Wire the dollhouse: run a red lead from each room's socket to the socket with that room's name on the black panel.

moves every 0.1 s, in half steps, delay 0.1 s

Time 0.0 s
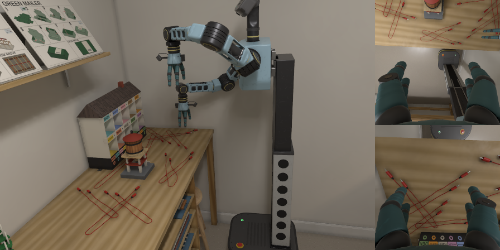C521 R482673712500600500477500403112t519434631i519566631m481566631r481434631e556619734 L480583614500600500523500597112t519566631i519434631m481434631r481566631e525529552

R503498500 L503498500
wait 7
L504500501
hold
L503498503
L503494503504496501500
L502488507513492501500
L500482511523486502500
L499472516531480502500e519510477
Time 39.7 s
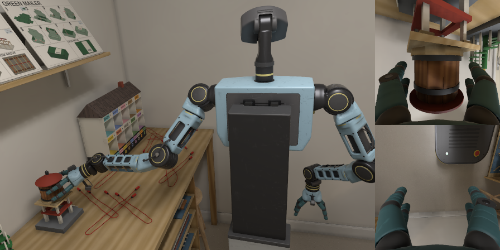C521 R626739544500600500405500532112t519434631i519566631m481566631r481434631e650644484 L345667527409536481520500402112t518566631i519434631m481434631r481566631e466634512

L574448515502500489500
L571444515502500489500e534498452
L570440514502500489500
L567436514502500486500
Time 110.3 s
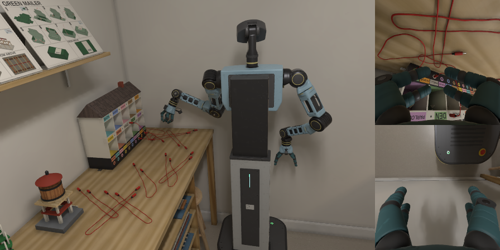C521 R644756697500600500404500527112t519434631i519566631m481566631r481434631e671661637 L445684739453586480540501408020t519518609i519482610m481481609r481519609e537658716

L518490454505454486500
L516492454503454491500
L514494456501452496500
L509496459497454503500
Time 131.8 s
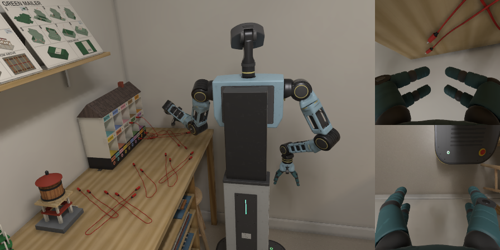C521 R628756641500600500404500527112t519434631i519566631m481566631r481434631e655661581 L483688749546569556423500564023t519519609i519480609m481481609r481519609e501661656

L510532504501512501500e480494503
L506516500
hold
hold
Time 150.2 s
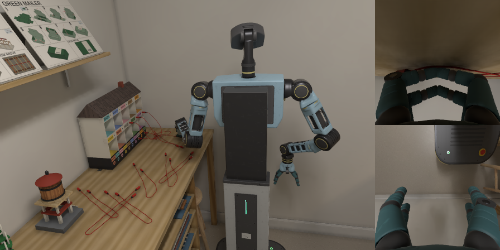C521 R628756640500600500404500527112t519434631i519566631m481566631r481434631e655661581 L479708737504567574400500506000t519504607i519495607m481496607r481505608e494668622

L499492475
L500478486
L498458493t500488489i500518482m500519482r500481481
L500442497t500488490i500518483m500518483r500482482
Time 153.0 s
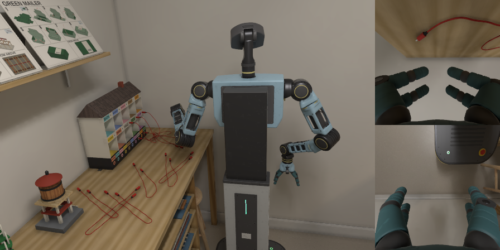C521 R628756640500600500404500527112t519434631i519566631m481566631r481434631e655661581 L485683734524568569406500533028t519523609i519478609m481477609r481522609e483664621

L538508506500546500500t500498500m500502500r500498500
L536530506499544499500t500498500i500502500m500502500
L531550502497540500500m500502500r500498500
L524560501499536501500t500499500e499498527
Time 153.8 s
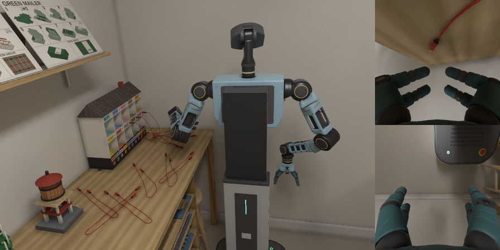C521 R628756641500600500404500527112t519434631i519566631m481566631r481434631e655661581 L494694735550569553427500569023t519519609i519480609m481480609r481520609e477661630

Lm500501500
hold
hold
L500526497499502501500
L500552497
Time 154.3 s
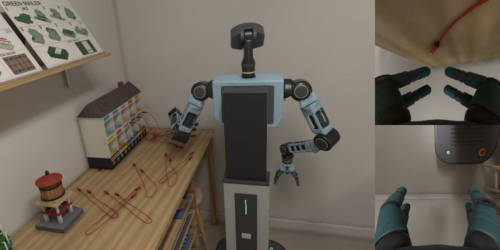C521 R628756641500600500404500527112t519434631i519566631m481566631r481434631e655661581 L495696735550569552428500569021t519519609i519481609m481481609r481519609e478661631

L501566496
L501558496
L501542496
L500528497
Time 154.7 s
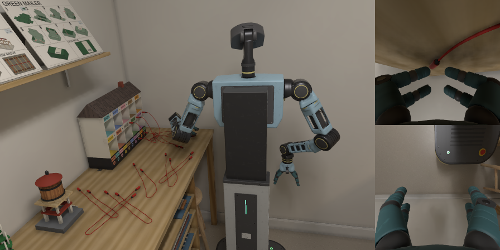C521 R628756641500600500404500527112t519434631i519566631m481566631r481434631e655661581 L495705735550570551429500570021t519519609i519481609m481481609r481519609e479662631

hold
L500506497
hold
Lt500495500i500505500m500505500r500495500
hold
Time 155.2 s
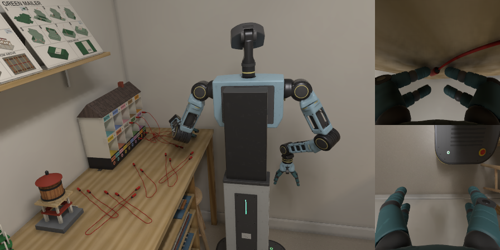C521 R628756640500600500404500527112t519434631i519566631m481566631r481434631e655661581 L495708735550570551428500570021t519518609i519481609m481481609r481519609e480662631

Lm500505500
Lt500495500i500505500m500505500r500495500
Lm500505500r500495500
Lt500496500i500504500m500505500r500495500
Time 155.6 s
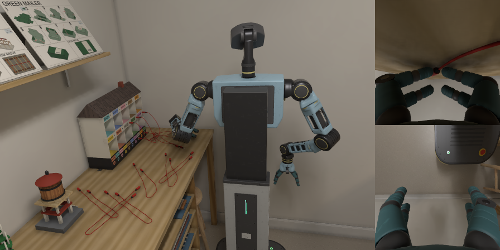C521 R628756640500600500404500527112t519434631i519566631m481566631r481434631e655661581 L495708735550570551428500570011t519513609i519486608m481486609r481514609e480662631

Lt500496501i500504501m500505500r500495500
Lt500496501i500504501m500505500r500495500
Lt500496500i500504500m500505500r500495500
Lt500500499i500501499m500501499r500499499
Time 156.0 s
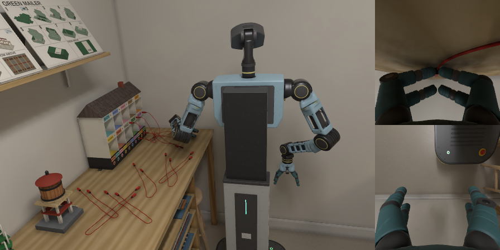C521 R628756640500600500404500527112t519434631i519566631m481566631r481434631e655661581 L495708735550570551428500570002t519509609i519490609m481492609r481508609e480662631

Lt500497497i500505496m500503497r500497497
Lt500495496i500508494m500507494r500494494
L501496499t500494495i500509493m500508493r500492493
L501488499
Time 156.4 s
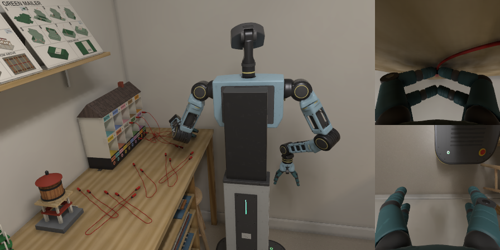C521 R628756641500600500404500527112t519434631i519566631m481566631r481434631e655661581 L495708735550570551428500570002t519508609i519490609m481494608r481506608e480662631

L501476499t500494496m500507495r500493495
L499462499t500496498i500507496m500504498r500496498
L500454497t500497498i500505497m500502499r500498499
L500450497
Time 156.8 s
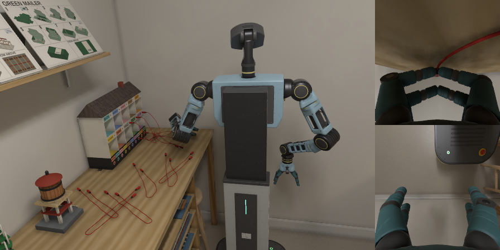C521 R628756641500600500404500527112t519434631i519566631m481566631r481434631e655661581 L495704735550570551428500570002t519508609i519490609m481495608r481506607e479662631

L501458499t500497498
L500472500
hold
hold
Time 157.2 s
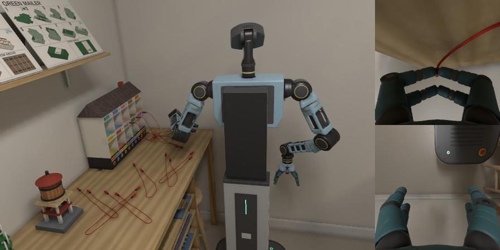C521 R628756641500600500404500527112t519434631i519566631m481566631r481434631e655661581 L495698735550570551428500570002t519508609i519490609m481494608r481506608e477661631

hold
hold
L497492494500492500500t500495497i500507495m500505496r500495496
L493486493500482500500t500493495i500511492m500508494r500492494
L486478489499470501500e515510470
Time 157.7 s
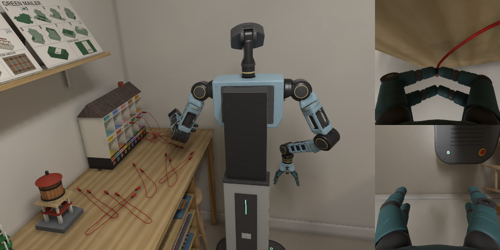C521 R628756641500600500404500527112t519434631i519566631m481566631r481434631e655661581 L494697735549570552427500568002t519508609i519490609m481494608r481506608e477661630

L480472486496460504500m500508494r500492494
L474470484492454506500
L471470481487452507500t500492494i500512490m500509493r500491493
L470472480485454508500t500493495i500511492m500508494r500492494
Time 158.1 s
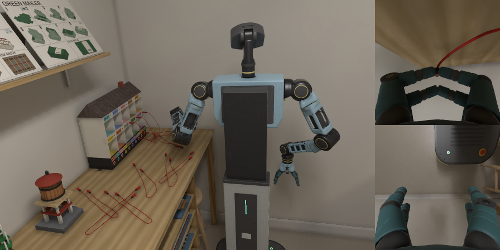C521 R628756640500600500404500527112t519434631i519566631m481566631r481434631e655661581 L491693733535572559414500551002t519508609i519490609m481495607r481506607e479662625

L467472480483454509500t500492494i500513490m500510492r500490492
L465472478482454508500t500490492i500515487m500511490r500488490e513506501
L465474476480454506500t500489491i500517485m500513488r500486488e513506507
L465474473479454505500t500488490i500518483m500515486r500485486e512506511
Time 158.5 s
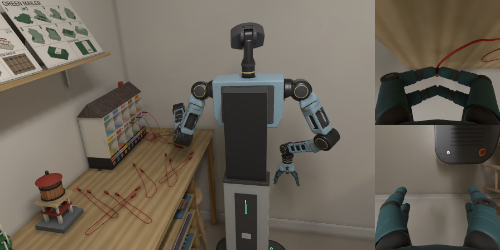C521 R628756641500600500404500527112t519434631i519566631m481566631r481434631e655661581 L485689730516579559403500526002t519508609i519490609m481495607r481505607e481663623

L464474471480454503500t500487488i500520480m500516484r500484484
L460474470482454502500t500486488i500521479m500517483r500483483
L458476469484454499500
L457476464487452499500
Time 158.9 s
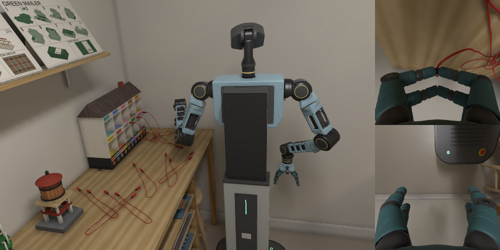C521 R628756641500600500404500527112t519434631i519566631m481566631r481434631e655661581 L478685725500586552400500500002t519508609i519490609m481495607r481505607e482664624

L457476464493452499500
L456478462499450501500
L456478462504452501500
L456480462510452504500e526510475
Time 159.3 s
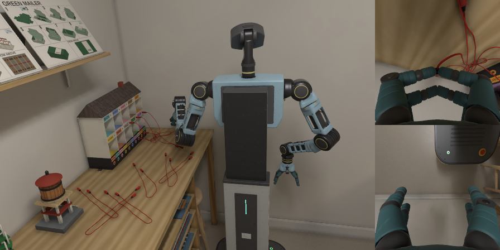C521 R628756641500600500404500527112t519434631i519566631m481566631r481434631e655661581 L470682719486587547404500472002t519508609i519490609m481495607r481505607e484664624

L456482462513454507500e530510471
L458484463517454511500
L462486464519456512500
L464488466522456515500
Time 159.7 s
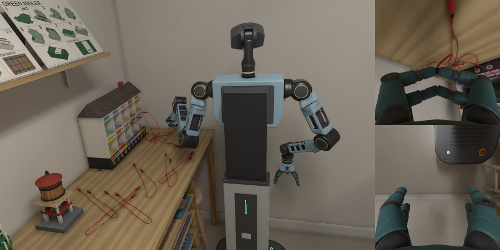C521 R628756641500600500404500527112t519434631i519566631m481566631r481434631e655661581 L463679713471583548415500448002t519508609i519490609m481495607r481505607e488666619

L466490466520458516500
L468492467520458519500
L468496470519458521500
L468498470518456522500
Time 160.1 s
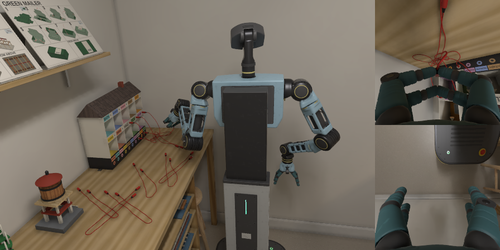C521 R628756640500600500404500527112t519434631i519566631m481566631r481434631e655661581 L457677708452574547430500429002t519508609i519490609m481495607r481505607e494667613

L469502471516456521500
L472506471512456519500
L474508472510456518500
L477512475508458515500
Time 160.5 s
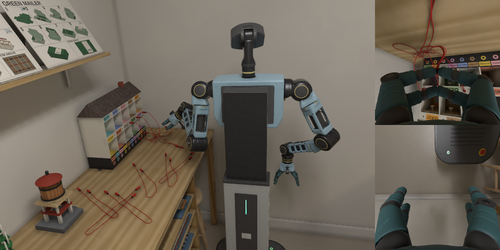C521 R628756640500600500404500527112t519434631i519566631m481566631r481434631e655661581 L451677703433563539450500413002t519508609i519490609m481495607r481505607e500668611

L480514481506462511500t500488490i500518484m500514487r500486487
L485512486503470508500t500490492i500515487m500512490r500489490
L488510489502478504500t500493495i500512492m500508494r500492495
Li500511492r500493495
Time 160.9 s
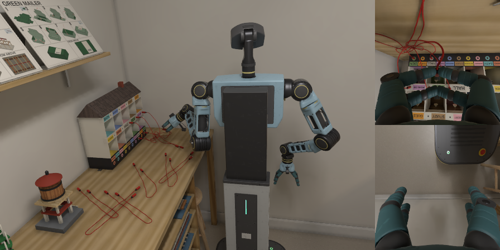C521 R628756641500600500404500527112t519434631i519566631m481566631r481434631e655661581 L448679700422557525469500405002t519508609i519490609m481495607r481505607e504669613

Lm500508494
L500500497500498500500
hold
hold
hold
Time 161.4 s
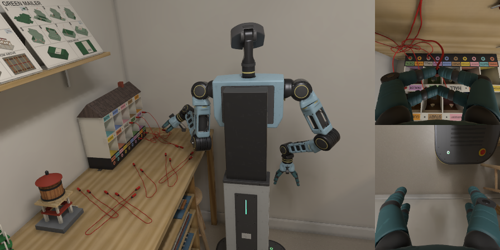C521 R628756640500600500404500527112t519434631i519566631m481566631r481434631e655661581 L447680699421557522473500404002t519508609i519490609m481495608r481506608e505669615

L493530499497502492500
L486562500495502485500
L472586504494502478500
L462590508494502478500t500491493i500513489m500510491r500490491
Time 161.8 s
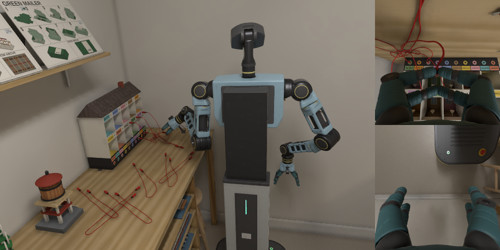C521 R628756640500600500404500527112t519434631i519566631m481566631r481434631e655661581 L446686699424561522472500404002t519508609i519490609m481495608r481506608e505669615

L444578513495502479500t500490492i500515487m500512489r500488489
L430564516495502485500t500489491i500517485m500514487r500486487
L414544521498502490500t500488490i500519483m500515486r500485486
L407526525500502494500t500486488i500520480m500517483r500483484
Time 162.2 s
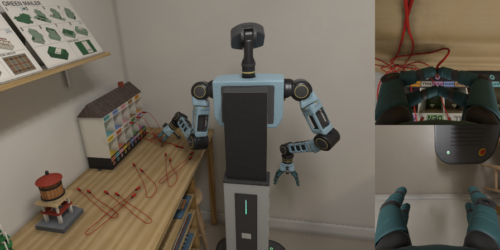C521 R628756641500600500404500527112t519434631i519566631m481566631r481434631e655661581 L437699702431570520471499404002t519508609i519490609m481495607r481505607e501669618

L402512525t500486487i500521479m500517482r500483483
L400504527
L399500526
L403498527
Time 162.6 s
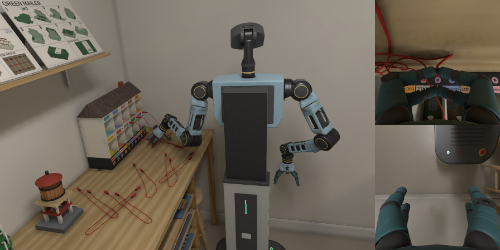C521 R628756641500600500404500527112t519434631i519566631m481566631r481434631e655661581 L420702706433571520471500404001t519508609i519490609m481495607r481505607e492667625

L414498524500500500500
L427498519
L447498513
L462496508
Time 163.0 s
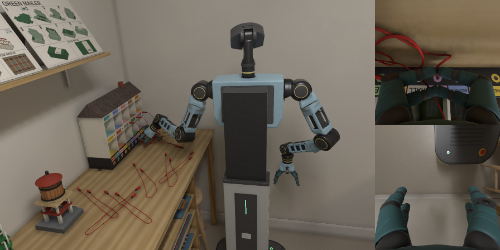C521 R628756641500600500404500527112t519434631i519566631m481566631r481434631e655661581 L406702710433571520471500404001t519508609i519490609m481495607r481505607e483663633

L480496503
Lt500488490i500518483m500514487r500486487
Lt500490493i500515488m500511491r500489491
Lt500493495i500511491m500508494r500493494
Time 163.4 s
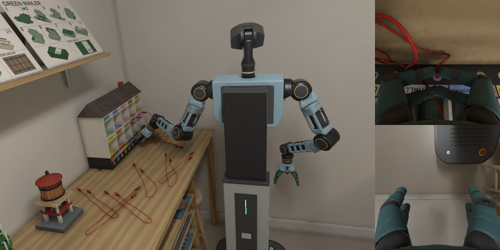C521 R628756641500600500404500527112t519434631i519566631m481566631r481434631e655661581 L403702711433571520471500404002t519508609i519490609m481495607r481505607e481661635

hold
Lr500492494
L499498499
L497498500
L493498502
L490498502
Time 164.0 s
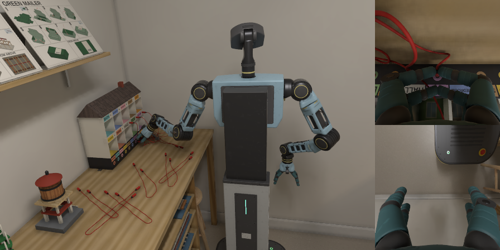C521 R628756641500600500404500527112t519434631i519566631m481566631r481434631e655661581 L402702712433571520471500404002t519508609i519490609m481495608r481506608e480661636

L487498502
L487498502
L486498503
L486500503t500492494i500513490m500509492r500491492
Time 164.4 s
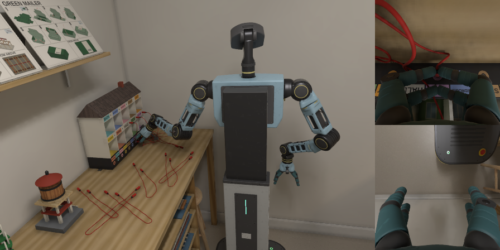C521 R628756641500600500404500527112t519434631i519566631m481566631r481434631e655661581 L400702712433571520471500404002t519508609i519490609m481495608r481506608e479661637

L487500502t500491493i500515488m500511491r500489491
L490500502t500489492i500517486m500513489r500487489
Lt500488490i500518483m500514486r500485486
Lt500487489i500520481m500516484r500484485
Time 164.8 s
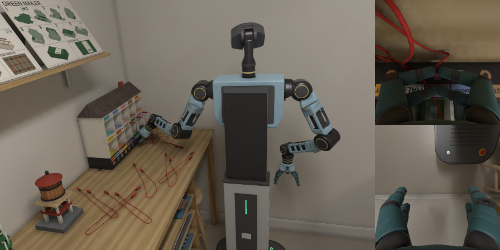C521 R629756640500600500404500527112t519434631i519566631m481566631r481434631e655661581 L399702713433571520471500404001t519508608i519490610m481495608r481505607e478660638

Lt500486487i500521478m500517482r500482482
Lt500486488r500483483
L494500500501500501500t500485486i500523476m500518480r500481480
L493498499503500511500i500524474m500519478r500481479
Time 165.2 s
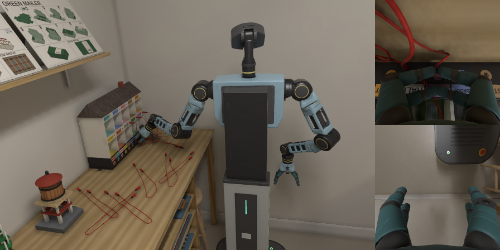C521 R629756640500600500404500527112t519434631i519566631m481566631r481434631e655661581 L399702713433571520471500404001t519508608i519490610m481496607r481505607e478660638

L494496497508500521500t500484485
L493496499508500529500
L494496500509500531500
L490496502508500524500
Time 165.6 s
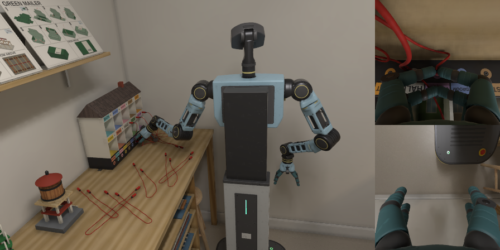C521 R629756641500600500404500527112t519434631i519566631m481566631r481434631e655661581 L399702713425563522471500404001t519508608i519490610m481496607r481505607e480661636

L487500502
L483502503
L480504503
L477504503
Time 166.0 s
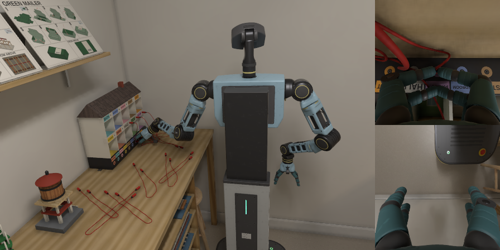C521 R629756640500600500404500527112t519434631i519566631m481566631r481434631e655661581 L398701713421556524471500404001t519508608i519490610m481496607r481505607e481662635

L476504505
L476504505
L476502505
hold
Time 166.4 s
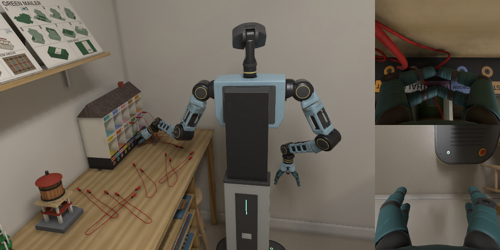C521 R629756640500600500404500527112t519434631i519566631m481566631r481434631e655661581 L398701713421556524471500404002t519508608i519490609m481496607r481505607e481662635

hold
hold
hold
L493502502
L504500498t500484486i500523475m500519479
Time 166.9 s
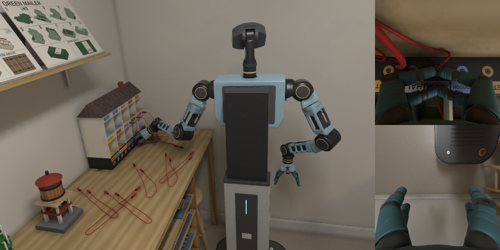C521 R629756640500600500404500527112t519434631i519566631m481566631r481434631e655661581 L398701713421556524471500404002t519508608i519490609m481496607r481505607e480661635

L506498497t500489490i500518483m500513486r500487486
Lt500500497i500505494m500500497r500500497
Lt500508501i500494500m500489502r500511502
L503498497t500509501i500492500m500488502r500512502
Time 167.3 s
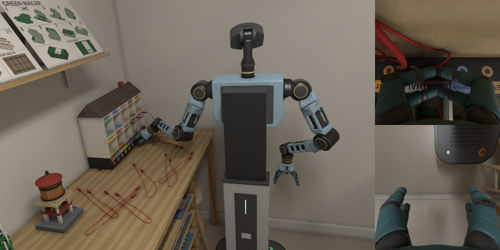C521 R628756641500600500404500527112t519434631i519566631m481566631r481434631e655661581 L398701713421556524471500404002t519509607i519491608m481494607r481506607e481662634

Lt500509502i500490501
Lt500504501i500494501
Li500498501
L504498498t500499500
